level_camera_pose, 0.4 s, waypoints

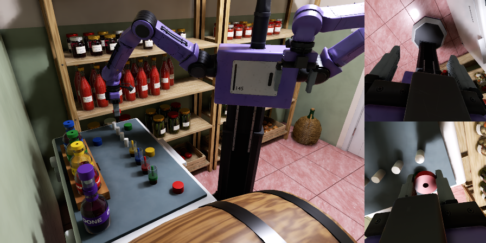R -352 560 1163, 0 100 0, -29 0 96, 40. L 375 283 778, 0 100 0, -98 0 18, 94. Base. Camera 1522, 0 47 88, 100 0 0
R412640541500600500471500596040 L594571445500600500402500518094 B500500500

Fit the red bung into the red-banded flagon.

R413628501500600500463500593020 L593571444500600500402500518094
